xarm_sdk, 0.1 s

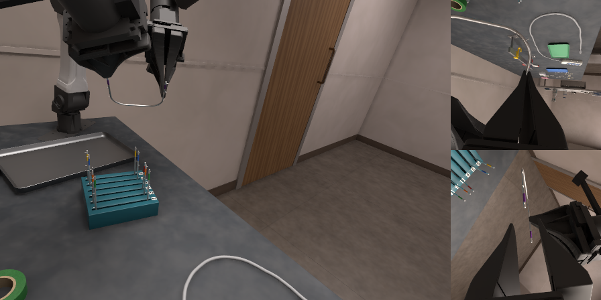R 332 -27 1143, 16 76 -64, -35 64 68, 27. L 403 72 1096, 27 -68 -68, 94 34 4, 1. Camera 536 -435 1231, 2 91 -42, 98 7 20
right.set_servo_cartesian([332.0, -26.6, 1143.5, 133.1, 21.5, -173.0])
right.set_gripper_position(311)
left.set_servo_cartesian([402.8, 71.7, 1095.9, 177.0, 46.8, 107.6])
left.set_gripper_position(17)

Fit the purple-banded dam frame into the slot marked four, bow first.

right.set_servo_cartesian([331.6, -23.7, 1139.9, 132.7, 20.2, -174.2])
left.set_gripper_position(0)
